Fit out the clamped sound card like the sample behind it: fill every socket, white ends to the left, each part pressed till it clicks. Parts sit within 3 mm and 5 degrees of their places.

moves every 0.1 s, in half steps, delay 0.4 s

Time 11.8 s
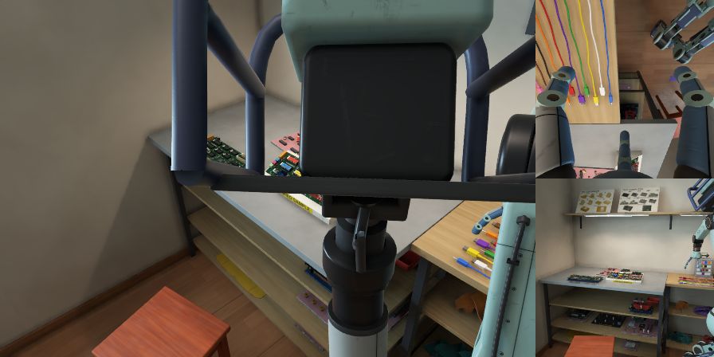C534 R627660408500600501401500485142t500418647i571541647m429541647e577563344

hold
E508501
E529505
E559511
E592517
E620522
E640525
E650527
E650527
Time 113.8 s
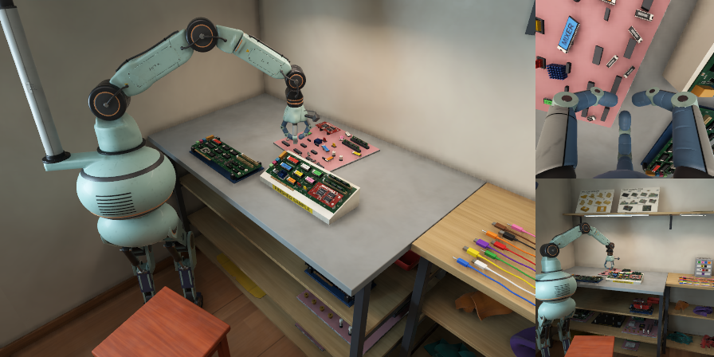C534 R518683587500600501407501463023t500481632i517510633m483510633e443578580

hold
hold
R504512498
R506524495
R510536490
R510540490
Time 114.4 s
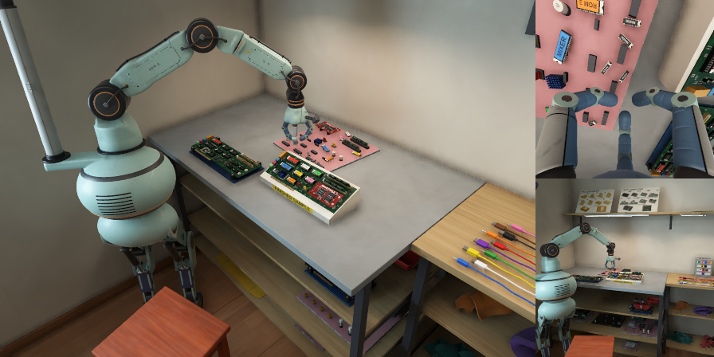C534 R518683585500600500406500467023t500481632i517510633m483510633e443578579

R507540490
R505536494
R502530497
R501522498
R500512500
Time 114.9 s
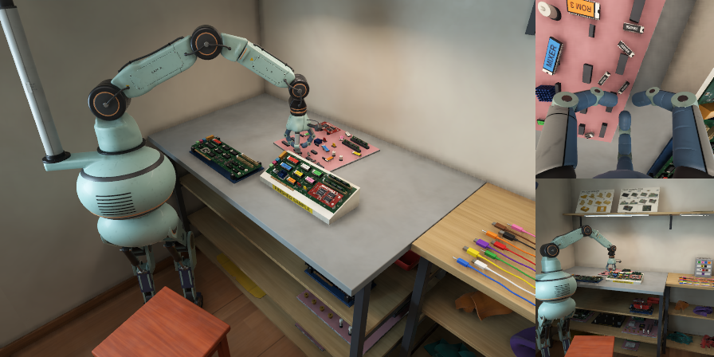C534 R521691584500600500406500467023t500481632i517510633m483510633e446584578

R500506500
hold
R500502500
hold
hold
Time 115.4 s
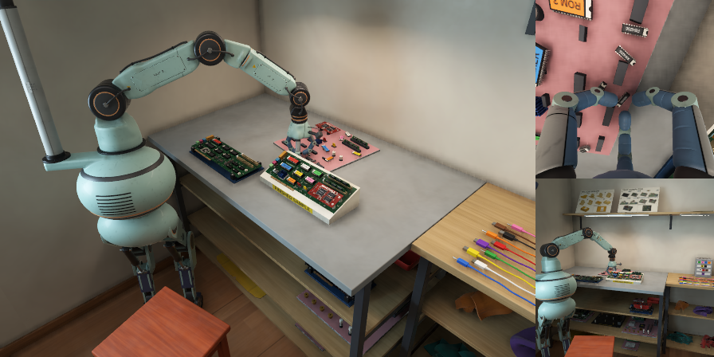C534 R521698583500600500406500467023t500481632i517510633m483510633e448588578

Rt500505500i495497500m505497500
hold
Rt500505500i495497499
Rt500504500i495497499m505497499
Rt500504500i495497500m505497500
Rt500504500
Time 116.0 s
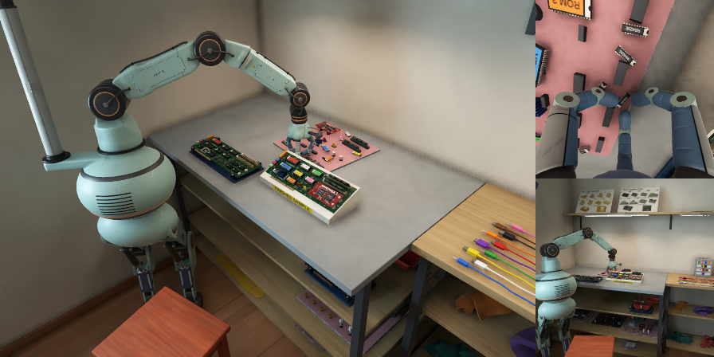C534 R521698583500600500406500467018t500483633i515509633m485509633e448589578

Rt500504500i496497500m504497500
Rt500504500i495497500m505497500
Rt500505500
Rt500501499i498499498m502499498
Rt500503498i496498497m504498497
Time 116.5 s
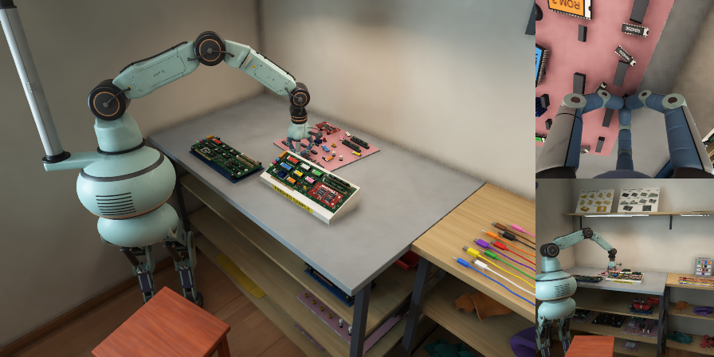C534 R521698583500600500406500467003t500490632i508505633m492505633e448589578

Ri495498497
hold
hold
hold
hold
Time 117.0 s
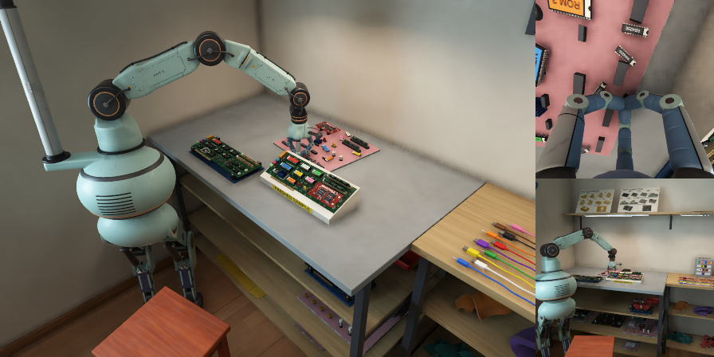C534 R521698583500600500406500467000t500492633i507504634m493504634e448588578

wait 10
R500498500
R500486500t500501499i497499498m503498498
R500470500t500495499i504503498m497502498
R500452500500498500500t500489500i509506499m491505499
R499444504500496500500t500489500i510507500m490506500
R493450520500486500500i508504500
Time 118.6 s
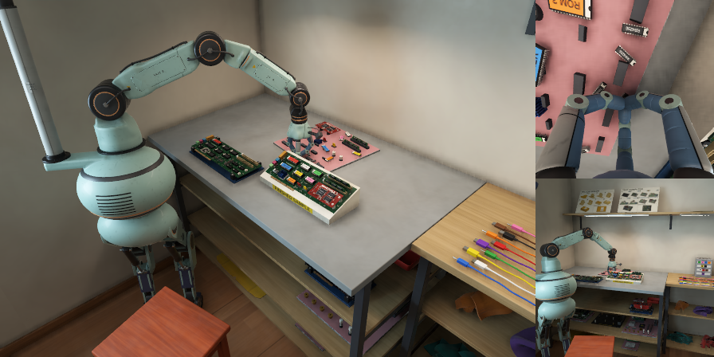C534 R521698583500600500406500467000t500492633i506503634m493504634e448588578

R484466538500472500500i504502500
R477484565500454500500
R470494587502436501500
R463500600500426503500
R462500604500424500500
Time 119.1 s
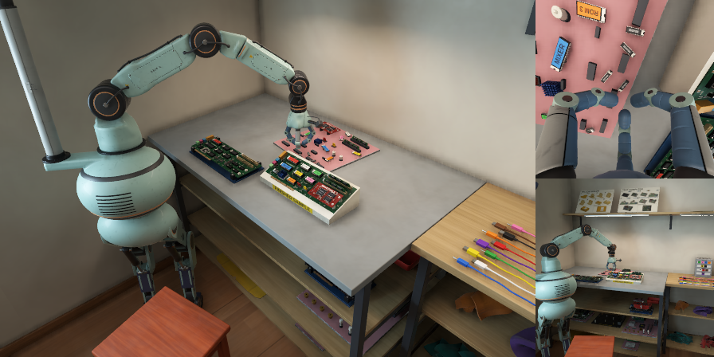C534 R520686585500600500407500462021t500481633i516510633m484509633e444581579

R466500592500434500500
R473500572502446501500
R484500545502464501500
R492500521500484500500
R497500508
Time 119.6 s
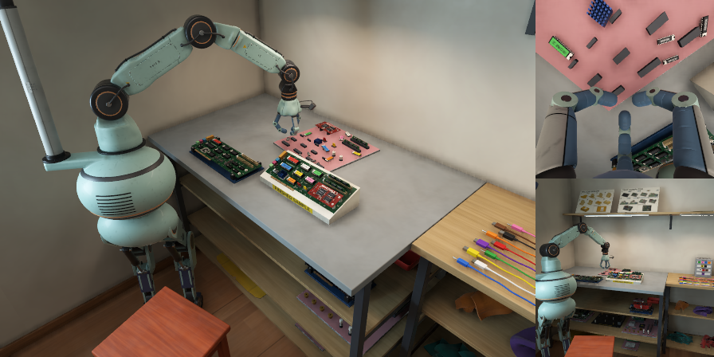C534 R512684608500600500445500417024t500480633i517510633m483510633e439577591

R500500503502498501500
hold
R500500500
hold
hold
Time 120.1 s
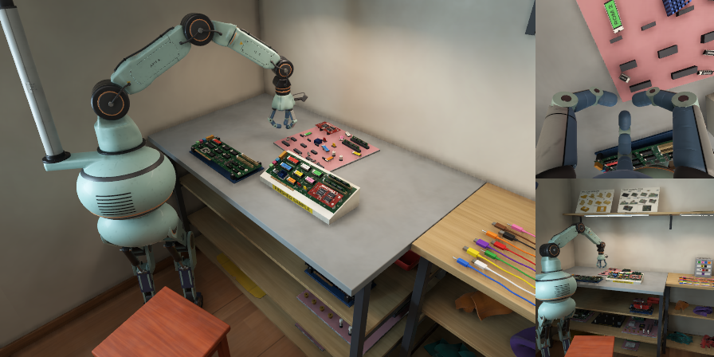C534 R508684619500600500470500404024t500480633i517510633m483510633e436577597

R504514501
R509528502
R512540504498498499500
R514544505
R510544503
R509540502
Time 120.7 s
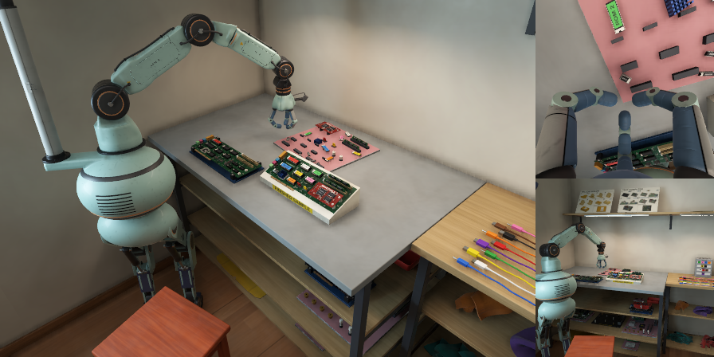C534 R508685619499600500471500404024t500480633i517510633m483510633e437578597

R504530501
R500520500
R500512500
R500510500
R500508500
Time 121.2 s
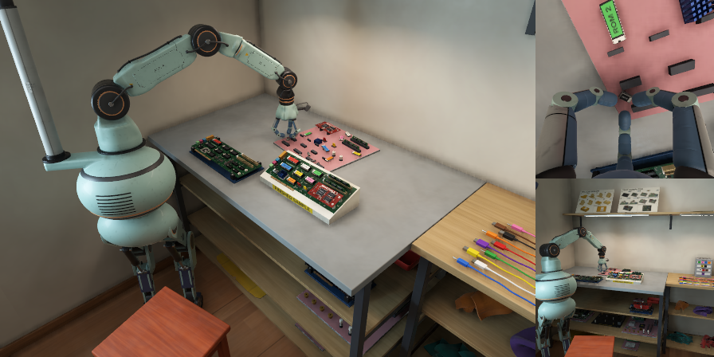C534 R511696620500600500472500404024t500480633i517510633m483510633e441587598

R500508500
R500506500
hold
hold
R500496500
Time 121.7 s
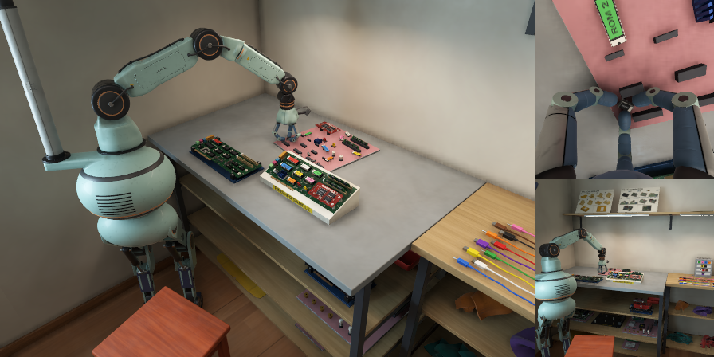C534 R511700620500600500472500404024t500480633i517510632m483510633e442590598

R500488500i501499500
hold
hold
hold
hold
Rt500505500i496498500m505497500
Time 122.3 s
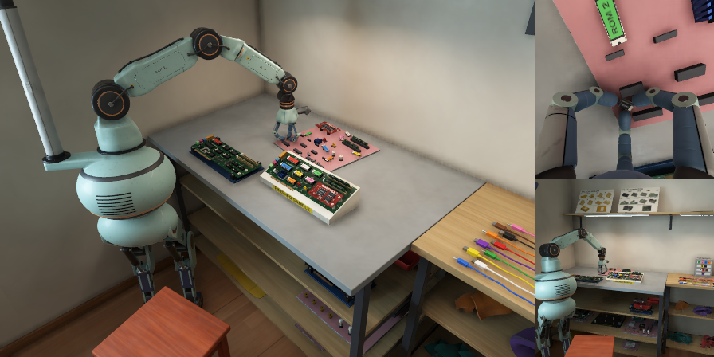C534 R511699620500600500472500404024t500480633i517510632m483510633e441589598

hold
Rt500505500i496498500m505497499
Rt500504500i496498500m505497499
Rt500504500i496498500m505497500
Rt500500499i499500499m502499499
Rt500501498i496498497m504498496
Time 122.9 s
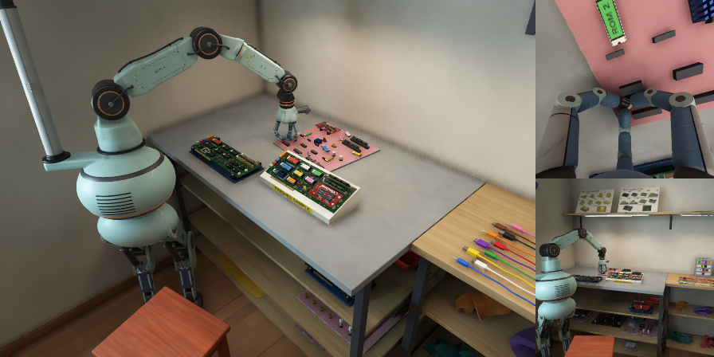C534 R511699620500600500472500404016t500484633i514508633m487508633e441589598

Ri495498496m505498496
R500500500
Rm505499497
hold
hold
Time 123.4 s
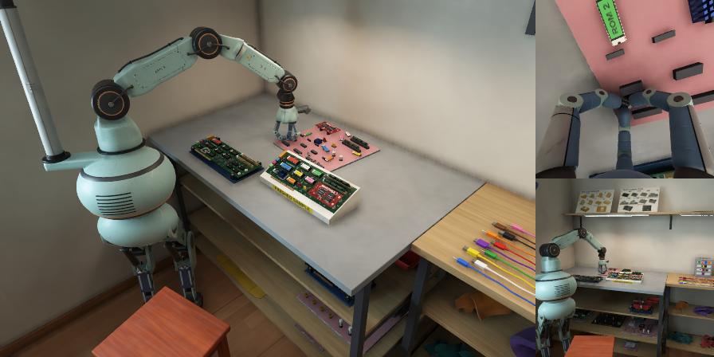C534 R511699620500600500472500404013t500486632i514507633m488506633e441589598

R500484500
R500466500
R500446500500498500500
R496434499500494500500
R486434499502482501500
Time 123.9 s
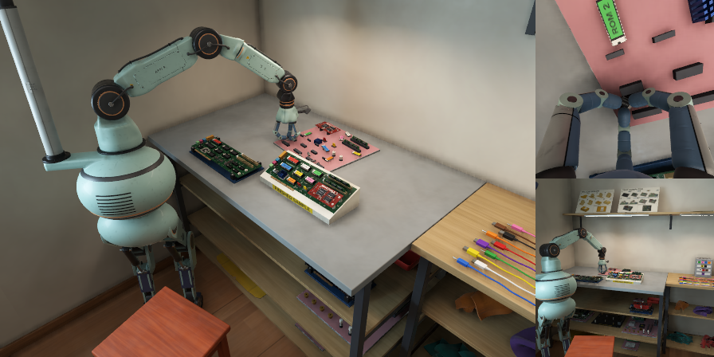C534 R511698620500600500472500404013t500487632i514507633m488506633e441589598

R471444496502464501500i495499497m505499496
R452464494500438500500
R436484492499414502500
R424496491499400502500
R420500490500394500500
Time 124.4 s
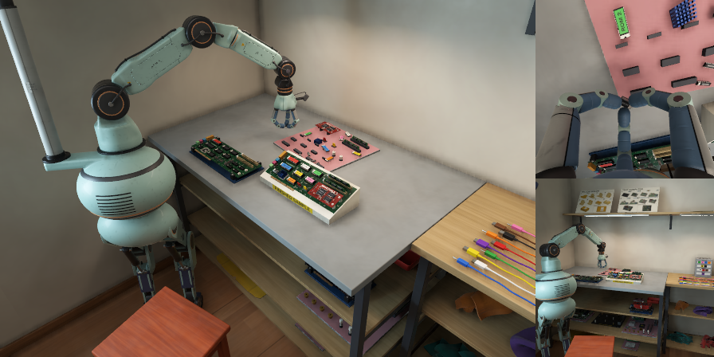C534 R509683620500600501482501402013t500487632i514507633m488506633e437579597

R417500491502390501500t500500501
R417498491500390503500
R418500489499392502500
R418500489499392502500i495500497
R420500490499394502500t500501499i496499498m504499498
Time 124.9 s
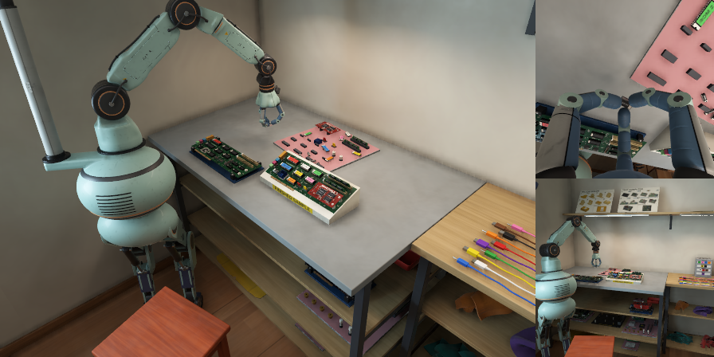C534 R490680618501600500563500423013t500486632i514507632m487506632e426564597

R418500489499392502500
R418500489500390503500
R420500490500392503500t500501499
R418500489499390502500
R416498489499390502500
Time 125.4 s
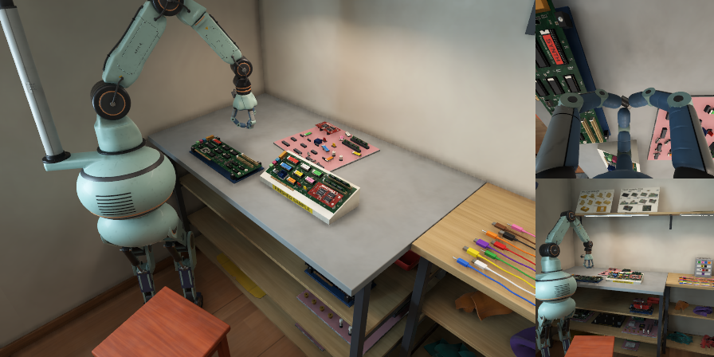C534 R467680615500600500599500514013t500486632i514507632m487506632e414552597

R417500491500390503500
R418502489500390503500
R421502489500394500500
R423502490500396500500
R432502491499410502500
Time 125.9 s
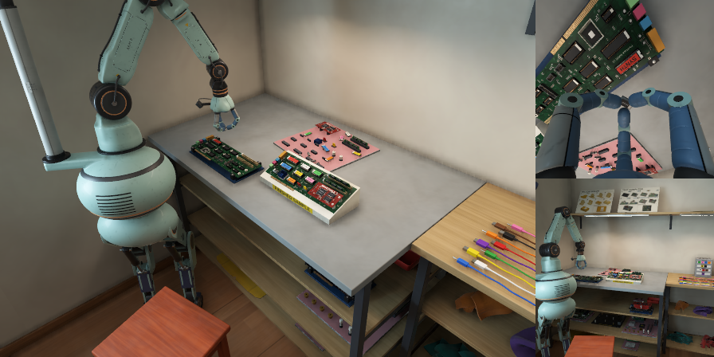C534 R445680612500600500539500592013t500486632i514507633m487506632e402544596

R448502493499428502500
R468504496500456503500
R484502498500480503500
R496500499500492500500i495499497
R500500500500496500500
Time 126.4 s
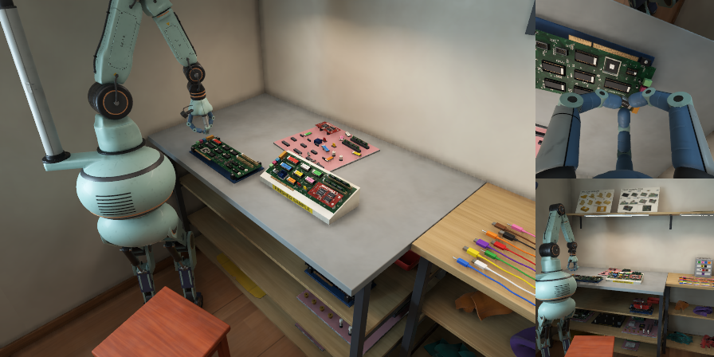C534 R424680610501600500450501587013t500487632i514507633m487506632e391539595

Rm505498497
hold
R500500500
hold
R498502499
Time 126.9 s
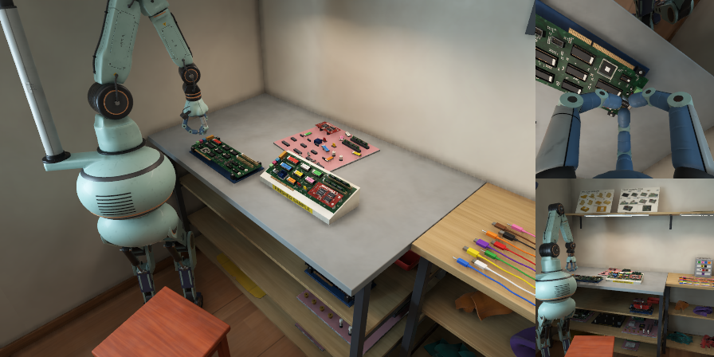C534 R421681609500600500436500577013t500486632i514507632m487506632e389538595

R498510496
R499522492
R498532489
R495538486
R496536489500502500500
R498532493
R499524494
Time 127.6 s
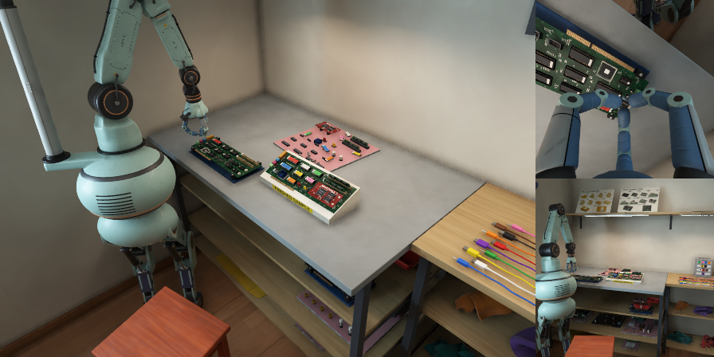C534 R421683608500600500437500577013t500486632i514507632m487506632e392539596

R500516497
R500510500
R499508502
R500508503
R500506500i496499498m505499498
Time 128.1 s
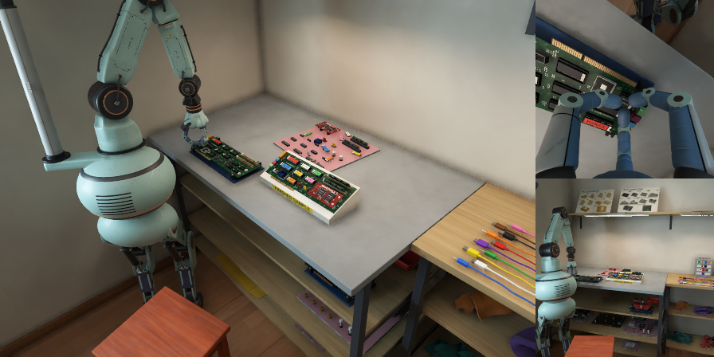C534 R420692606500600500437500578013t500486632i514507632m487506632e399545601

R500504500
hold
hold
hold
Ri498500499m502500499
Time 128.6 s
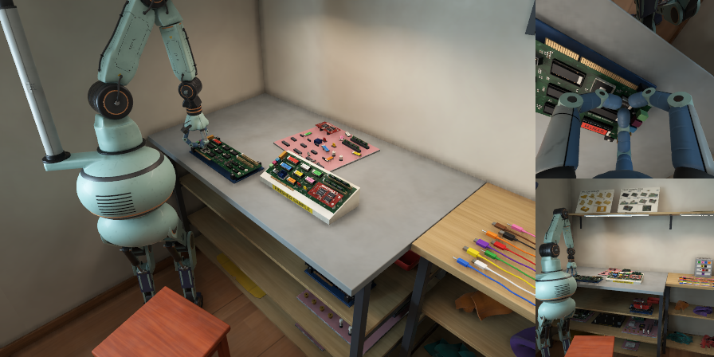C534 R420694606500600500437500578012t500487631i514506632m487506632e401547602

Ri500501500m501500500
Rt500498500i502501500m498501500
Rt500497500m497502500
Ri502501500
Ri501500500
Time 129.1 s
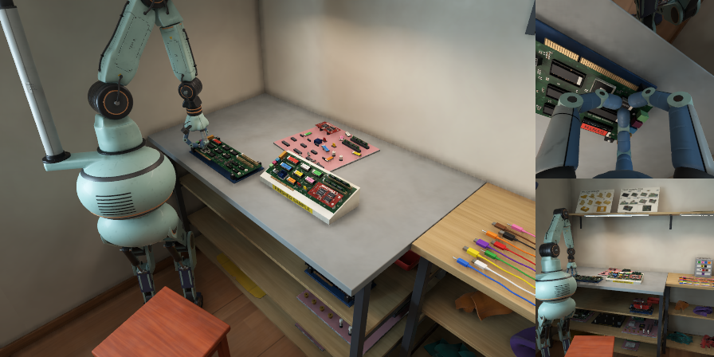C534 R420694606500600500437500578012t500487631i514506632m487505633e401547603

R500498500t500499501i500501500m499501500
R500496500t500499501m500501500
R500492500t500499501m500501500
R501488498i500501501m500501500
R500488500t500499500
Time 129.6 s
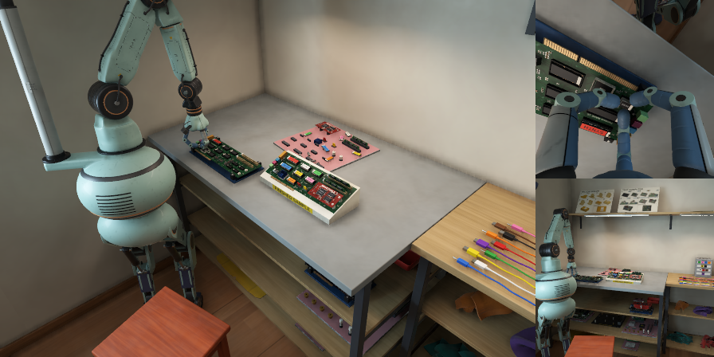C534 R420695606500600500437500578018t500484631i516507632m484507633e401547603

R495492504
R495496504
hold
hold
R500500500t500505501i495498500m505498500
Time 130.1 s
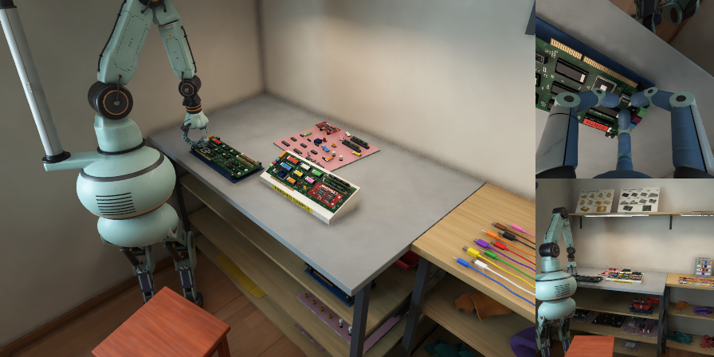C534 R420692606500600500437500578019t500483632i516509633m484508633e399545601

hold
Rt500505500i495497500m505498500
Rt500505500i495497500m505497500
Rt500505500i495497500m505497500
Rt500505500i495497500m505497500
Rt500505499i495497499m505497499
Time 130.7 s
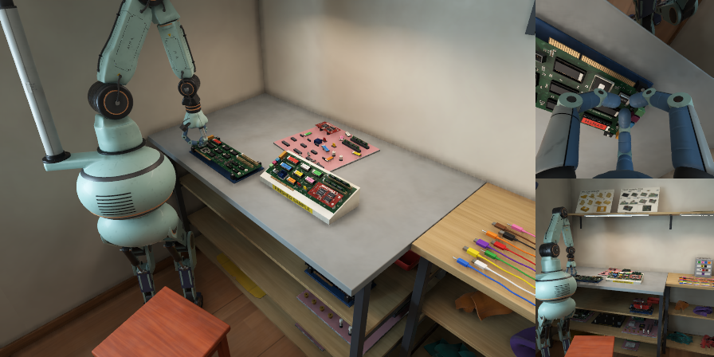C534 R420692606500600500437500578013t500486633i513507633m488507633e398545601

Rt500504497i495497496m505497496
R500502500t500503498i495497497m504497497
Rt500503498
hold
Ri496498497
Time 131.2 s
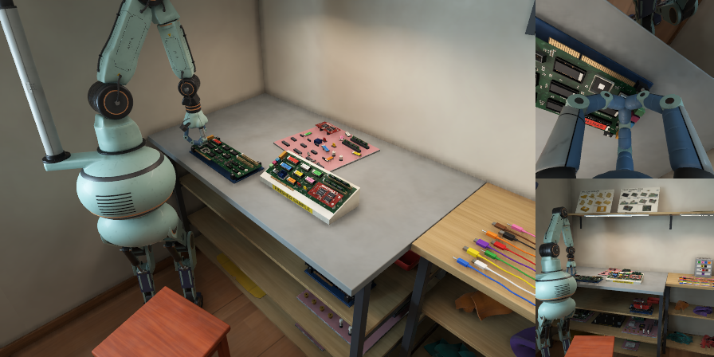C534 R420692606500600500437500578000t500492634i507504634m493504634e398545601

hold
R500502500
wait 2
R500502500
R498506499
R500508500
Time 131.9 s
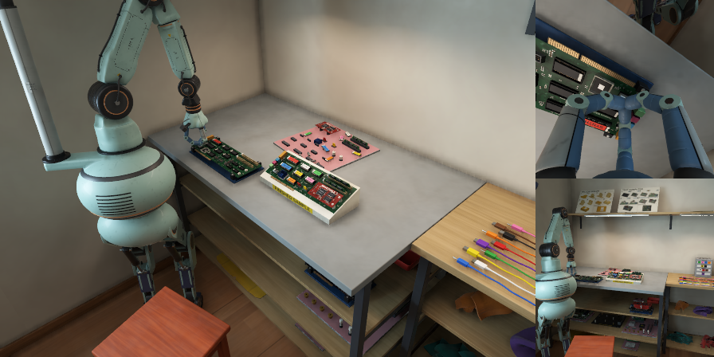C534 R420692606500600500437500578000t500492633i506504634m493504633e399545601

R500510500
R500514500t500507495i491495493m509494493
R500520500t500516488i480488481m520488481
R500522500t500523480i472484467m527483468
R502518501t500522481i472484468m528484469
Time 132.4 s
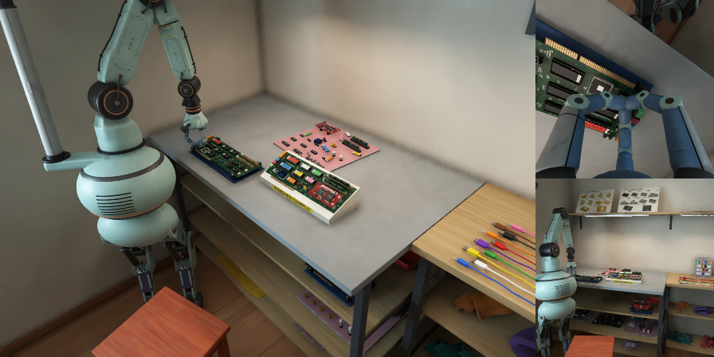C534 R419693606500600500437500578000t500492633i506504633m494504633e399546602

hold
hold
R503510502t500519485i475485473m525485474
R503500502t500506494i487492488m513492489
R503488502t500491501i505503499m495503499
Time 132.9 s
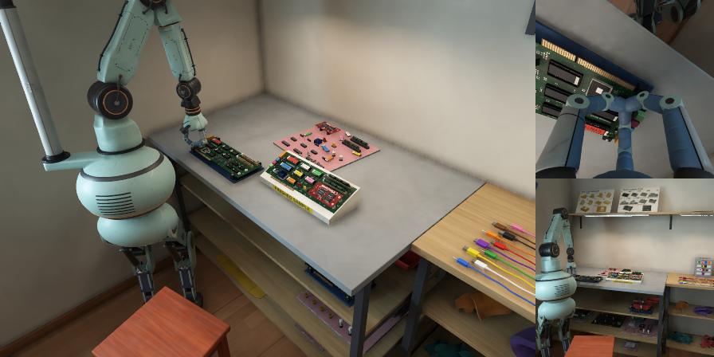C534 R419694606501600501437500578000t500494630i506504630m494504630e400546603

R503474502t500485502i512507502m488507502
R502458501t500487503
R504452501500502500500
R523466500500512500500
R549482502500526500500
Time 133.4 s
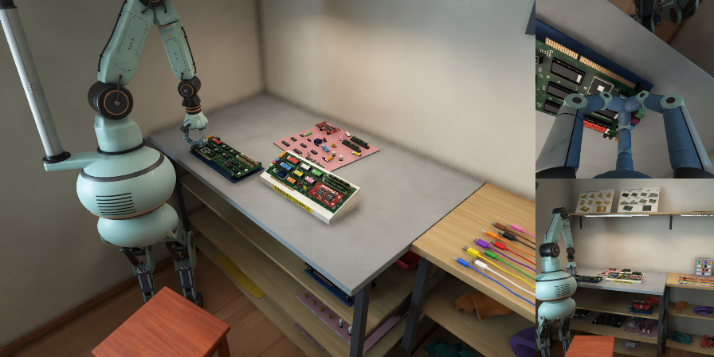C534 R420692606500600500437500578002t500490630i507504630m493504629e399546602

R584494505500542500500
R611498505498556499500
R632500504498568499500
R638502503500572500500
R642502504500574500500
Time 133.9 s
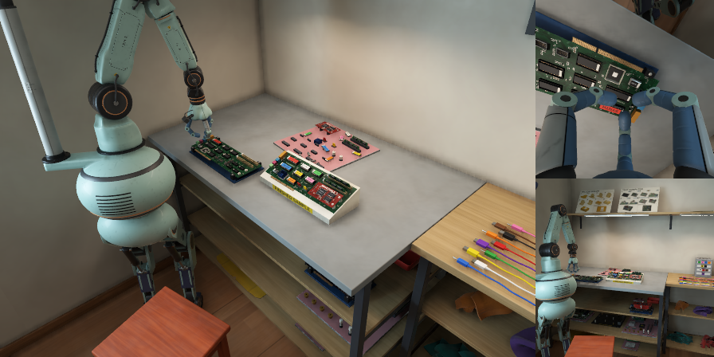C534 R427683607500600500449500586025t500479633i517510633m483510632e394540595

R642502507500574497500
R644500505500576497500
R642500504500574497500
R642502507500574497500
R637504507500570497500
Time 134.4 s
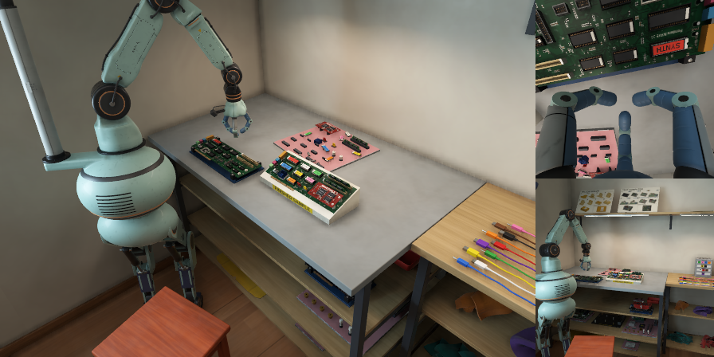C534 R464683608499600500511500599025t500479633i517510633m483510632e412549594

R619508504500562497500
R594510505501548498500
R556508505502530497500
R528508503501514496500
R510504503500506497500
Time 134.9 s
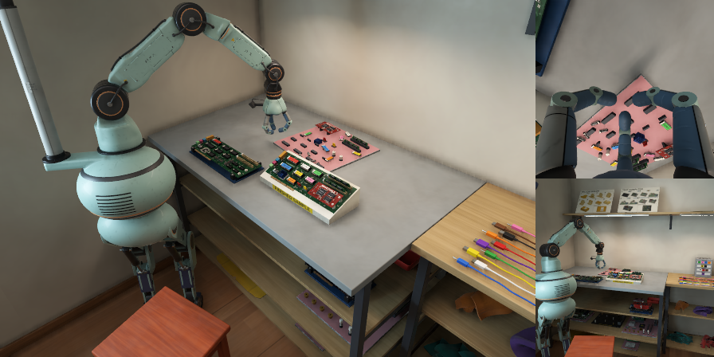C534 R502684609499600499571501570025t500479633i517510633m483510632e432568593

hold
hold
hold
R496512502
R492524504
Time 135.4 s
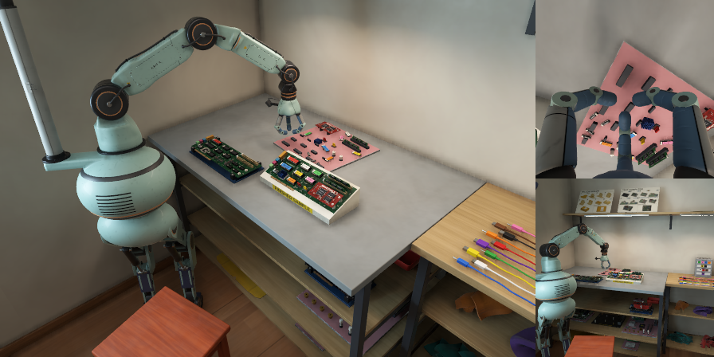C534 R513685609500600499584500554025t500479633i517510633m483510632e440579592

R488534506
R487540508
R489542504
R493538502
R497530500
R497522500
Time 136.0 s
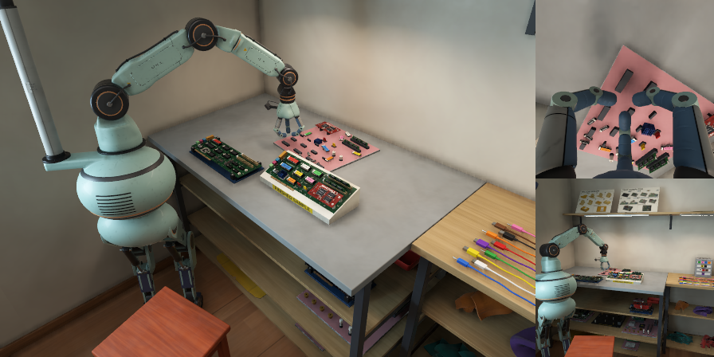C534 R511690610500600500584500554025t500479633i517510633m483510632e440580593

R500512500
R500506500
hold
hold
hold
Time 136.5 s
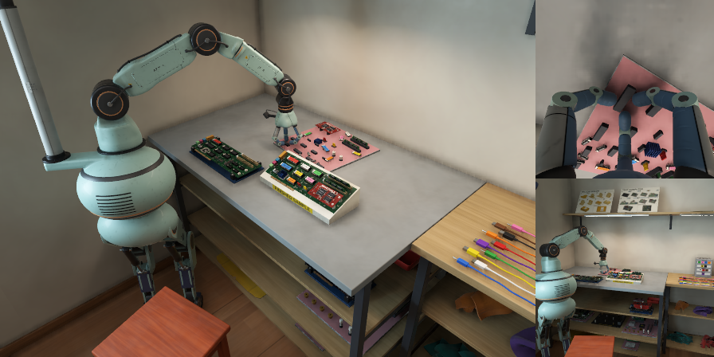C534 R509699611500600500584500554025t500479633i517510633m483510632e441585594

Rt500507500i495497500m504497500
hold
Rm504497500
Rt500500499m501500500
R500502500t500509493i488492490m512493491
Rt500518485i478486478m522487479
Rt500523481i474483471m525484472
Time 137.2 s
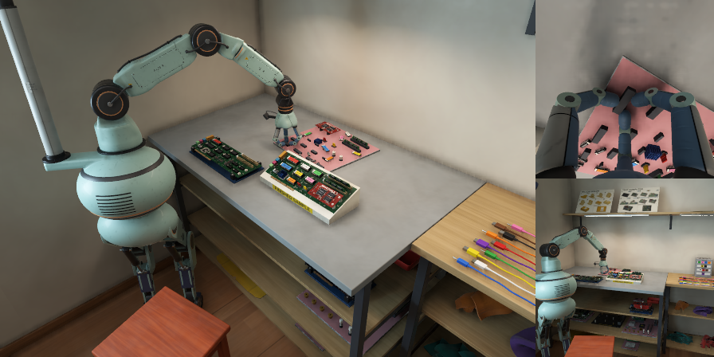C534 R509700611500600500584500554018t500484633i515509633m485509633e442585594

Rt500522482i483483480m517484481
Rt500522483i483483481m518484480
Rt500521484i485483483m517485482
Rt500519485i487484485m516486483
Rt500517487i489485488m513487486
Rt500516488i492485490m511488488
R499500502t500514490i494486493m509490491
